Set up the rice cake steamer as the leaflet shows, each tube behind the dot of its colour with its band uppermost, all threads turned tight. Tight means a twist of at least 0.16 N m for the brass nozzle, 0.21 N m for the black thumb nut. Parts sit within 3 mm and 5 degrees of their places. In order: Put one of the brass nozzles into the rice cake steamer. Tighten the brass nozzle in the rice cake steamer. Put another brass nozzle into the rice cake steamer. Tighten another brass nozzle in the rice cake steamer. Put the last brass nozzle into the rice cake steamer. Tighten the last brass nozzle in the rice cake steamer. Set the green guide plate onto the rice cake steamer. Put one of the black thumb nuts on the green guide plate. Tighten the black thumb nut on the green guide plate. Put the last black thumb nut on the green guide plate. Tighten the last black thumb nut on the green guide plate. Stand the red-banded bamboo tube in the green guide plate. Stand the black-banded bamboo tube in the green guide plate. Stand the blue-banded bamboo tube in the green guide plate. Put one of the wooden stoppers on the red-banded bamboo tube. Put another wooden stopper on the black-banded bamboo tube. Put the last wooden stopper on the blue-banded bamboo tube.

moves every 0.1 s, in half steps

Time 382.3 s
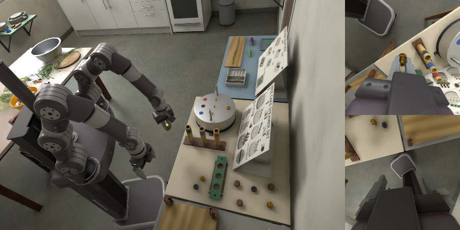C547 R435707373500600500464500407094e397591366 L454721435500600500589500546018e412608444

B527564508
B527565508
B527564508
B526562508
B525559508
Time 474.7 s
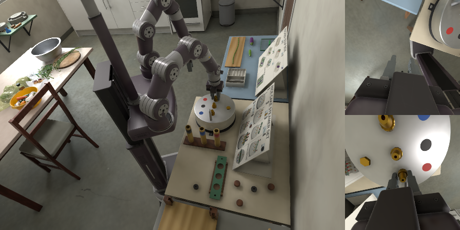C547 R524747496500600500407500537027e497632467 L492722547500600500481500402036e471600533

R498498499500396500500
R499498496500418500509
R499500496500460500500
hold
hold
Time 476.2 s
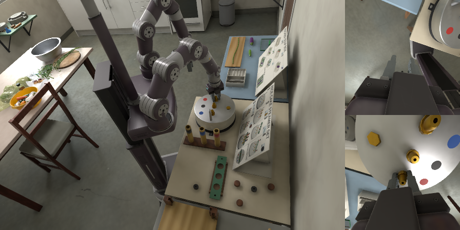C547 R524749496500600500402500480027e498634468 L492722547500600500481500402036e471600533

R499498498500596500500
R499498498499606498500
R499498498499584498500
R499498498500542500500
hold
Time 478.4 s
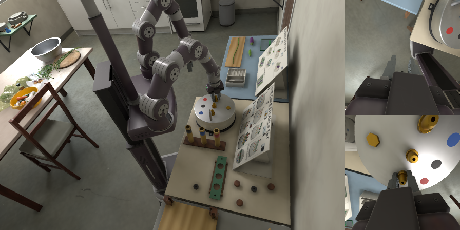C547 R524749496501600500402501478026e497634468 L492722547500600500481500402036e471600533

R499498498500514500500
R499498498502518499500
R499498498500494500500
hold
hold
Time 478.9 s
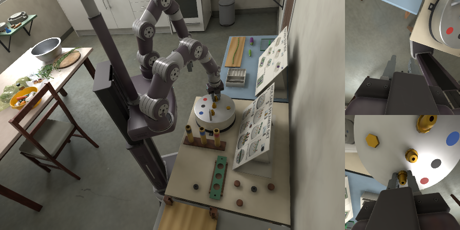C547 R524749496500600500402500480026e498634468 L492722547500600500481500402036e471600533

hold
hold
R499498498500508500500
R499498498502514499500
R499498498501518498500
R499498498499516498500
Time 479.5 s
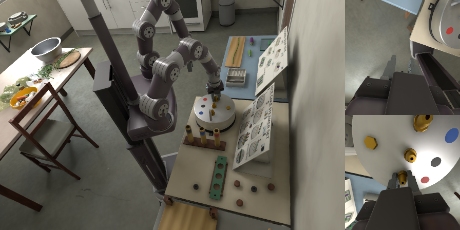C547 R524749496500600500401500487027e498634468 L492722547500600500481500402036e471600533

R498498499500512500500
R498498499500510500500
hold
hold
R499498498502510499500
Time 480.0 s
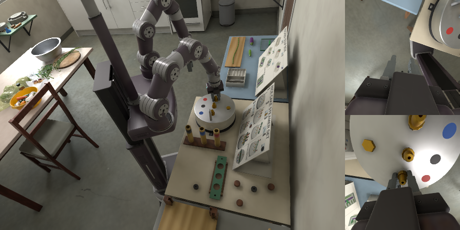C547 R524749496500600499400500493027e497634468 L492722547500600500481500402036e471600533

R499498498502518499500
R499498498500522500500
R499498498500522500500
hold
hold
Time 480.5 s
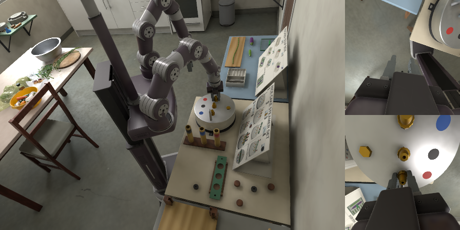C547 R524749496500600500400500509026e498634468 L492722547500600500481500402036e471600533

hold
R498498499500514500500
R498498499499526498500
R499498496499528498500
R499498496500524500500
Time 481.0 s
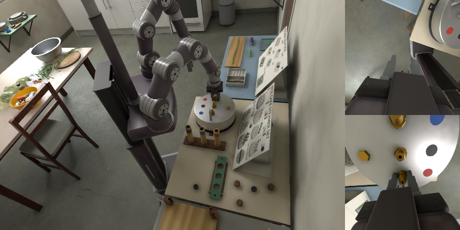C547 R524749497501600500403501523026e497634468 L492722547500600500481500402036e471600533

R497498497500516500500
hold
hold
R498498499500502500511
hold
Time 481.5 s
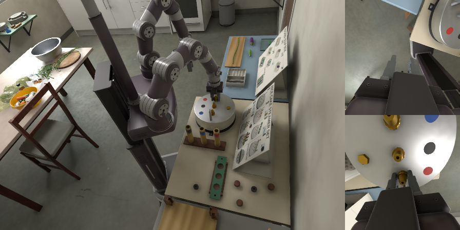C547 R524749496500600500404501529038e497634468 L492722547500600500481500402036e471600533

hold
hold
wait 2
R499496498
R499490498
R499480496
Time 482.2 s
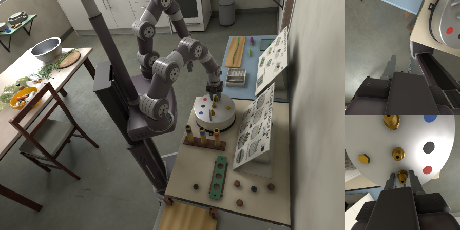C547 R524748496500600499404501529037e497634468 L492722547500600500481500402036e471600533

R498462499
R498448499500496500500
R496452493500478500500
R496464487501456502500
R492480481501430502500
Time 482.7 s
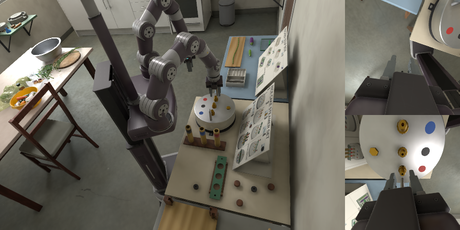C547 R523738495500600500401500513037e495625464 L492722547500600500481500402036e471600533

R491490476501410502500
R490494474500402500500
R490496474500400500500
R490498474500400500500
R490500474500400500500
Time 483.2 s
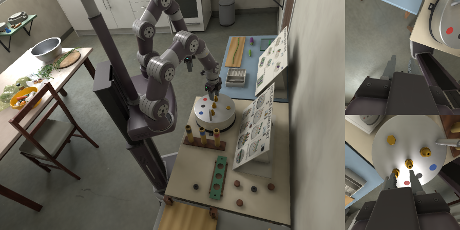C547 R521736488500600501435501424037e494622461 L492722547500600500481500402036e471600533

R490502474498398501500
R490504474500402500500
R491508476500412500500
R492516481500430500500
R495530489498460501500
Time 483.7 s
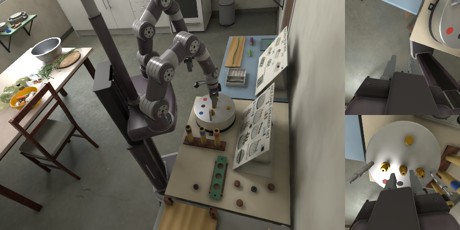C547 R519740483500600501508501400037e495621459 L492722547500600500481500402036e471600533

R496542495500486500500
R497540497500498500500
R498532499
R498520499
R498510499502500499462
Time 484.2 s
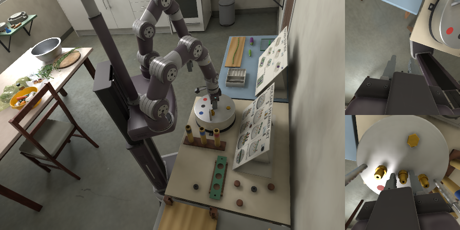C547 R519749483500600500511500401037e497629462 L492722547500600500481500402036e471600533

hold
R499500496
hold
hold
hold
hold
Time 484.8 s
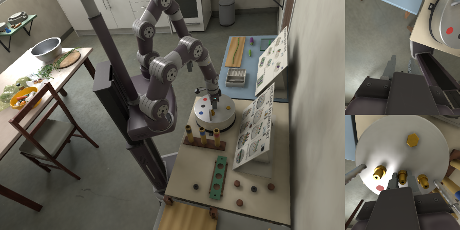C547 R519749482500600500511500401026e498629461 L492722547500600500481500402036e471600533

R500498500500530500500
R500498500500558500500
R500498500499570498500
R498498499499568498500
R496498499502558499500
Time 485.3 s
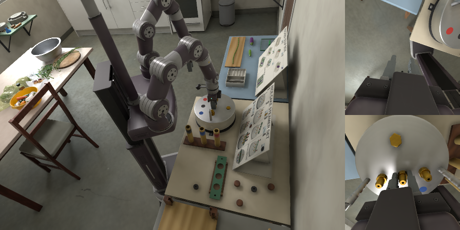C547 R519749483500600500465500406026e498629462 L492722547500600500481500402036e471600533

R498498499502546499500
R499498498500528500500
hold
hold
R498498499500502500511
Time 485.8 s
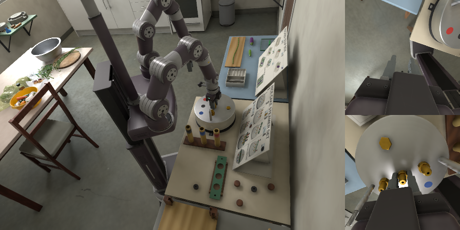C547 R519749483500600500447500415026e498629462 L492722547500600500481500402036e471600533

hold
hold
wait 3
R499496498
R499490498
R499482498
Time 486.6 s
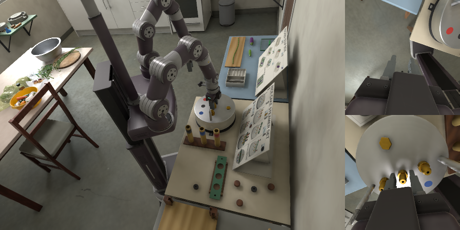C547 R519748483500600500446500416038e497629462 L492722547500600500481500402036e471600533

R498466499
R497452497500498500500
R498454492500484500500
R497464490500464500500
R494478485500438500500
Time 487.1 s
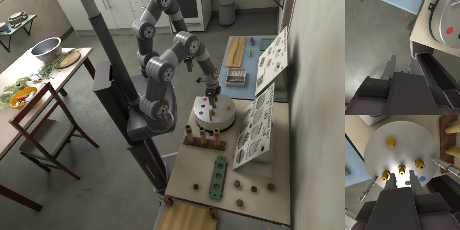C547 R519738482500600500457500410038e494620458 L492722547500600500481500402036e471600533

R492490479500416500500
R491496476500406500500
R491496478500404500500
R491498478498404501500
R491498478498404501500
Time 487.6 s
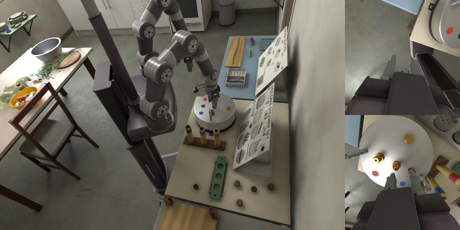C547 R517737477500600501532501405038e494618455 L492722547500600500481500402036e471600533

R491500476500404500500
R491500476500404500500
R491502476500404500500
R491502478500406500500
R492510481500422500500
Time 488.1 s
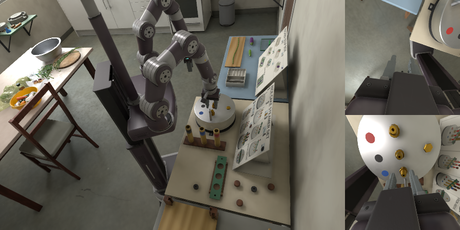C547 R515737471500600501597500475038e494617452 L492722547500600500481500402036e471600533

R494520485500442500500
R495532491500468500500
R499540496
R498536499
R498528499499500498500
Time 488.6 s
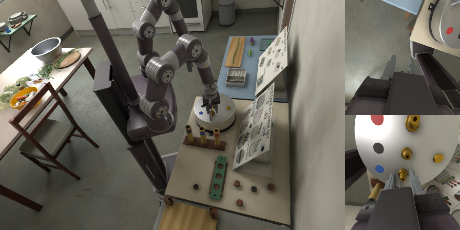C547 R515746469499600500600501502038e497623454 L492722547500600500481500402036e471600533

R497518497
R498510499502500499462
R499504498
hold
hold
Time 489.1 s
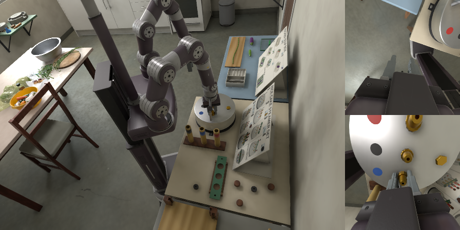C547 R515749469500600501600500502026e498626455 L492722548500600500481500402036e471600533

hold
hold
R497500497498530501500
R497500497498558501500
R495500497500570500500
R495500497500570500500
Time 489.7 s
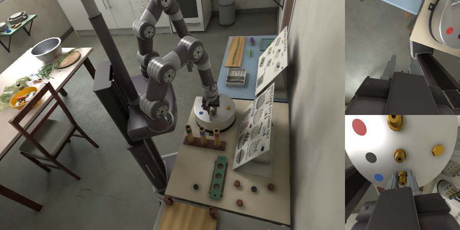C547 R515749469500600500595500469027e498626455 L492722547500600500481500402036e471600533

R494500495501560502500
R495500497501546502500
R493500498500528500500
hold
hold
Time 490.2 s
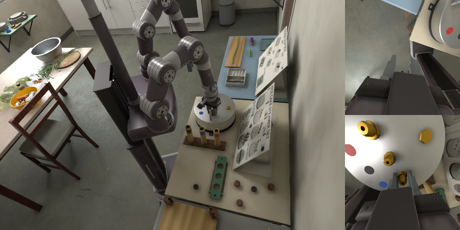C547 R515749469501600500579500439026e498626455 L492722547500600500481500402036e471600533

hold
R498498499500500500500
hold
hold
hold
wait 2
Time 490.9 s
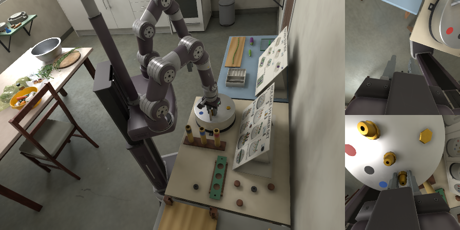C547 R515749469501600500579500439026e498626455 L492722547500600500481500402036e471600533

hold
hold
R498498499500500500511
R496498499
R496498499501500502500
hold
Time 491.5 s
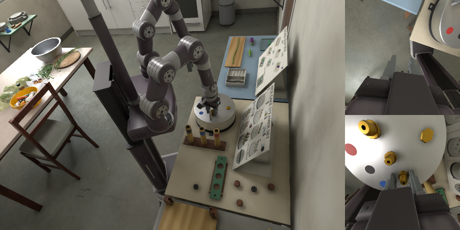C547 R515749469500600500579500439037e498626455 L492722547500600500481500402036e471600533

hold
R497498497
R497496497
R498490499
R498480499
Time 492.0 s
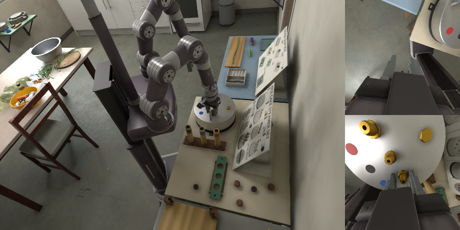C547 R514748469500600500579500439037e498625455 L492722547500600500481500402036e471600533

R499464498
R499454496
R495454491500492500500
R491460478500478500500
R485466454500460500500
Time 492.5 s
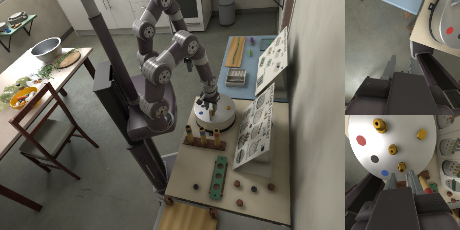C547 R513737466500600501586500449037e494616451 L492722547500600500481500402036e471600533

R475468430498448501534
R470468405498454501500
R467470387499466502500
R473476379
R478488375
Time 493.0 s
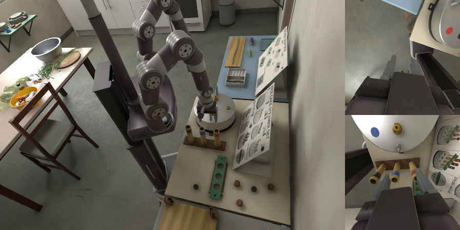C547 R507730438499600501597501477071e490606433 L492722547500600500481500402036e471600533

R488504374498502501500
R497518376
R501534377498504501500
R503546380498504501500
R505556388500504500500
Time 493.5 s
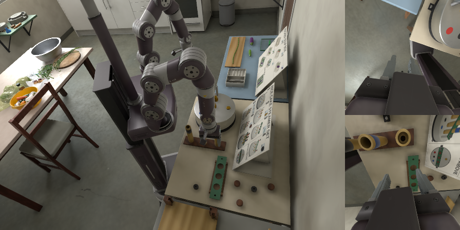C547 R506739405499600500597501475071e499611409 L492722547500600500481500402036e471600533

R508560393500508500500
R511558397498508499500
R508552406498508499500
R507542425498506499500
R509536445498504499500
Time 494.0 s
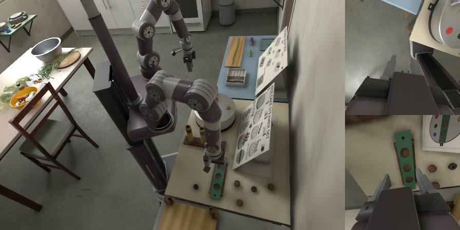C547 R508754382499600501595502469071e502627386 L492722547500600500481500402036e471600533

R508532469
R505528488498502499500
R501520498
R499510498
R499504498
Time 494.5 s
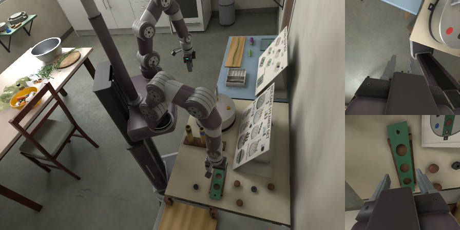C547 R508760379499600500595501468071e501634384 L492722547500600500481500402036e471600533

hold
hold
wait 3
R499498502
hold
hold
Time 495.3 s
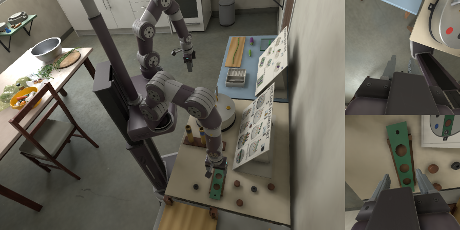C547 R509760379499600500595501468071e501634384 L492722547500600500481500402036e471600533

hold
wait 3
R502510499 Le487506491
R507524496499500498500
R505540496
R501550498
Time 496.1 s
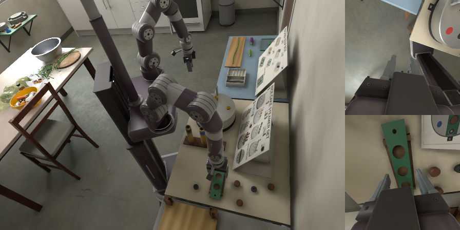C547 R510767379500600500595500468071e502639384 L492722547500600500481500402036e469600532

R498544501
R498528501
R498512501
hold
hold
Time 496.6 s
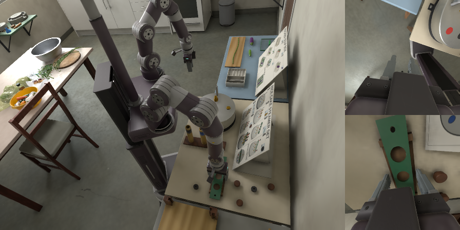C547 R510773379500600500595500468071e502647384 L492722547500600500481500402036e469600532

R500498500500500500460
R500500500500500500460
R498500501500500500460
R498500501500500500490
R498500501500500500490
R498500501499500498490
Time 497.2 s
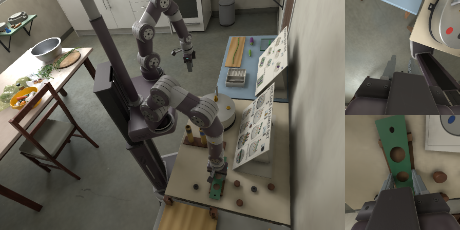C547 R510773379500600500595500468049e502647384 L492722547500600500481500402036e469600532

hold
hold
hold
hold
R498492501
R499480502500500500500
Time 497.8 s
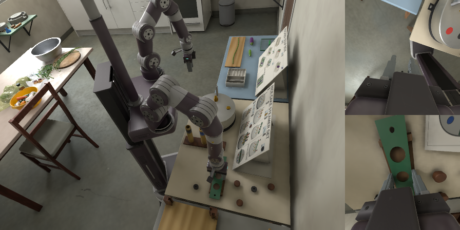C547 R510772379500600500595500468049e501646384 L492722547500600500481500402036e469600532

R502462508500502500500
R509446518500508500500
R520432540500516500500
R530420560501522502500e536422546 Le499500498
R535412575501526502500
